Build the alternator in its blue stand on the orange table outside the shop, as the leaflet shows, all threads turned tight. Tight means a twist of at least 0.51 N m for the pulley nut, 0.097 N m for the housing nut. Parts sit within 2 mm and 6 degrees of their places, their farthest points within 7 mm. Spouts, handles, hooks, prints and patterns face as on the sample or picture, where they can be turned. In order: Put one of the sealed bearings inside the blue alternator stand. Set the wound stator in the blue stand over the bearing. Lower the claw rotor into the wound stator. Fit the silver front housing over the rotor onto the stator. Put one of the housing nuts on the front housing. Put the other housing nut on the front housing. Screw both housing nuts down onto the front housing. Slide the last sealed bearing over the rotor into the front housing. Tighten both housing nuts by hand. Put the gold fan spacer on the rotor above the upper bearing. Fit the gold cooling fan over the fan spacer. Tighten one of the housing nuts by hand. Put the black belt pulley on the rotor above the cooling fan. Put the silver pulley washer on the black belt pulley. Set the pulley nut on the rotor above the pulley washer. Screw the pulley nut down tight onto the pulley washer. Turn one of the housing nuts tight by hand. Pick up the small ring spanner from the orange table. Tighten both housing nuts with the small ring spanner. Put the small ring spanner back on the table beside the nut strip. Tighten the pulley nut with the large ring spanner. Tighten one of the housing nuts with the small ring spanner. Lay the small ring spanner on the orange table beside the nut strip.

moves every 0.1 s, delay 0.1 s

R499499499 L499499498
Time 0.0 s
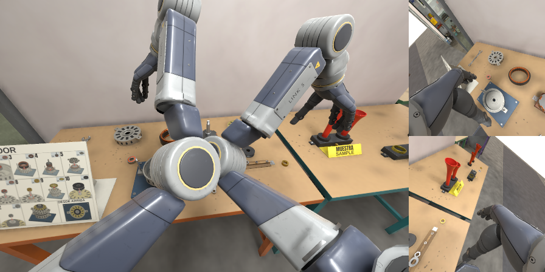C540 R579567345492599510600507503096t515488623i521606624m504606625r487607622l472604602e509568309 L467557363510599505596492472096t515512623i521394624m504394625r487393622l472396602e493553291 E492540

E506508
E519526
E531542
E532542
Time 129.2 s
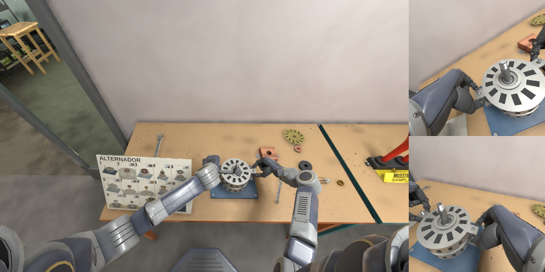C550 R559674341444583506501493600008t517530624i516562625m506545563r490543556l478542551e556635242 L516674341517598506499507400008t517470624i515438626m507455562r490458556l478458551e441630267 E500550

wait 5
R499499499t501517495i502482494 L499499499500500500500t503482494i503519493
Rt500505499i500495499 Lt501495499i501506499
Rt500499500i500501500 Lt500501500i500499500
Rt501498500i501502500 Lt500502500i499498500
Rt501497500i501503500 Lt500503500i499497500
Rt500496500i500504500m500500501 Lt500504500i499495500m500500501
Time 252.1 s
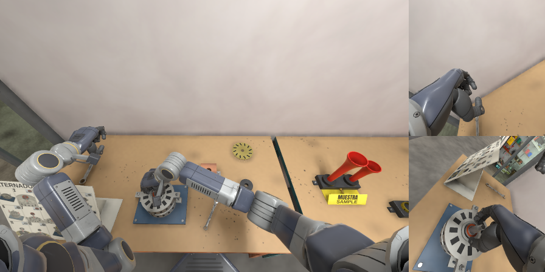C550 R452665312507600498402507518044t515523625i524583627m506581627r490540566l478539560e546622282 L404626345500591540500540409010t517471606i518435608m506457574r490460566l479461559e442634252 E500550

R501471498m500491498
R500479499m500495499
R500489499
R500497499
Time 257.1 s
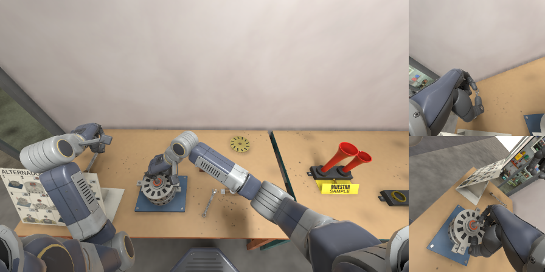C550 R461654322504600499400504500021t517524607i516577608m506543574r490540566l478539560e549619287 L410620339496597524530524408007t517469607i518437608m506457574r490460566l478461559e441633256 E500550

R511503509500493501500t501503500i502488500 L512532489495492498500
R510503509500494501500t501502500i501495500 L512532490495492498500
R509504508500494501500i500495500 L512532490495492499500
R509507507500493501500t500498500i500497500 L512532489496492499500
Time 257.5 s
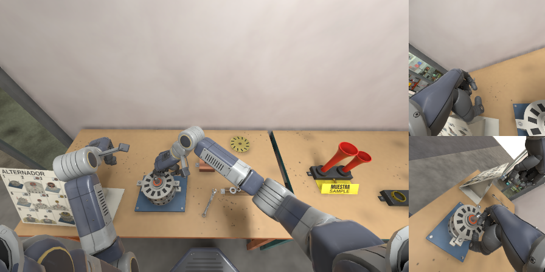C550 R465655326503600500401503490009t518530607i518566608m506543574r490540566l478539560e550618289 L415635334496599516542516411007t517469607i518437608m506457574r490460566l478461559e447635245 E500550

R510509507500493501500t499500500 L512532488496492498500
R508511505500493501500t499499499i500498499 L512532489495491498500
R505514503500494501500t500503498i501495498m500500498r500500498l501500498 L511532489495491498500
R502515501500494501500t500501500i500499500m500501500r499500500l501500500 L511532489496492498500
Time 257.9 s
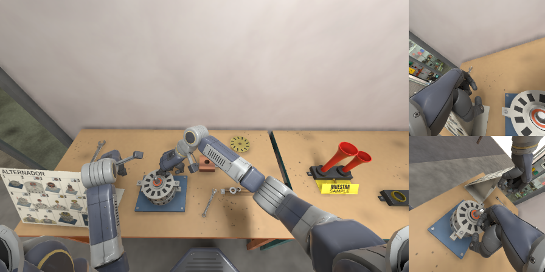C550 R468660329502600500402501479008t517530606i518563608m506543574r490540566l478539560e551617290 L420649330497600509554509416007t517469607i518437608m506457574r490460566l478461559e451635235 E500550

R501513499500495501500t500503499i500498499m500500499r500500499l500500499 L511531490496492499500
R500511498501496501500t500500501i499502501m500500501r500500501l500500501 L511529490496492499500
R500509498500496501500m500500501 L509526491496493499500
R501506499500497500500i500501501 L507519493497495499500
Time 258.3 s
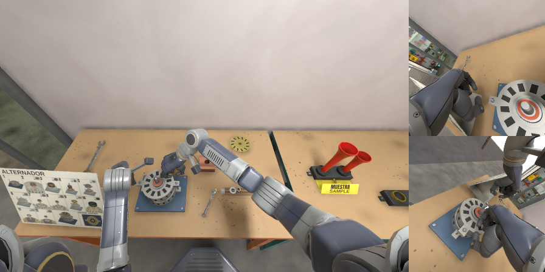C550 R468666329500600500404500472006t517532606i518562608m506543573r490540565l479539559e550617290 L424663325499600502563503423007t517469607i518437608m506457574r490460566l478461559e452634229 E500550

R501504499500498500500 L505513495498497499500
L503506497
hold
hold
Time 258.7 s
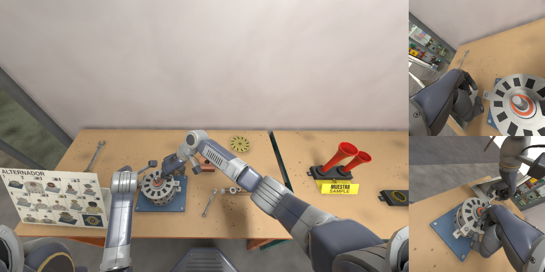C550 R468668329500600499405500470007t517531606i518562608m506543574r490540566l479539560e549617290 L426668324500600500566500425007t517469607i518437608m506457574r490460566l478461559e452633227 E500550

hold
hold
hold
L500499499
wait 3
R502503493501500500500 L505503501
R503506488 L509508503
R504510489 L508510502
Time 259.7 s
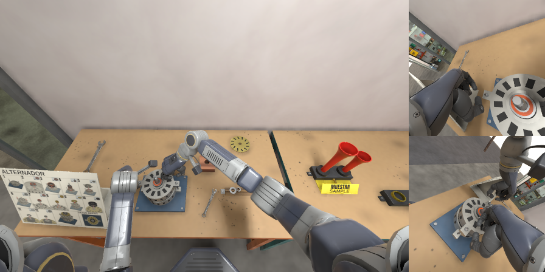C550 R468668328500600500405500470007t517531606i518562608m506543574r490540566l479539560e550618289 L426668324500600500566500425007t517469607i518437608m506457574r490460566l478461559e452633227 E500550

R503512494 L505511500
R501511497 L502510499
R500507498 L501507499
R500503499 L500503499
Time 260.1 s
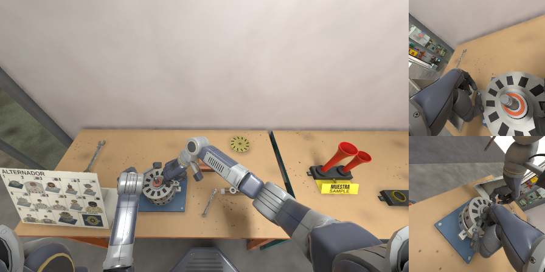C550 R469673326500600500405500470007t517531606i518562608m506543574r490540566l479539560e550620287 L428673325500600500566500425007t517469607i518437608m506457574r490460566l478461559e452633227 E500550

hold
L501500499
hold
Rt500504500i500495500 Lt500496500i500504500
R501500499t500505500 Lt500495500i500505500
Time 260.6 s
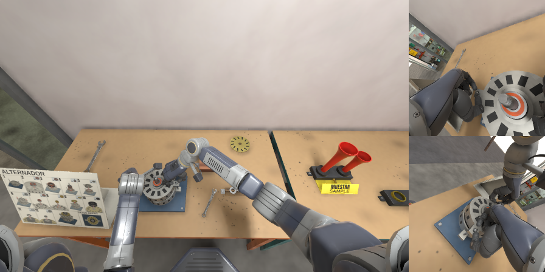C550 R469674326500600500405500470007t517531606i518562608m506543574r490540566l479539560e550620287 L428674325500600500566500425007t517469607i518437608m506457574r490460566l478461559e452633227 E500550

R501500499500500501500i500494500 L501500500i500505500
Rt500501500i501494500 Li501505500
Rt501497500i501494500 Lt500503500i501505500
Rt501502498i501495497 Lt501499498i501504498
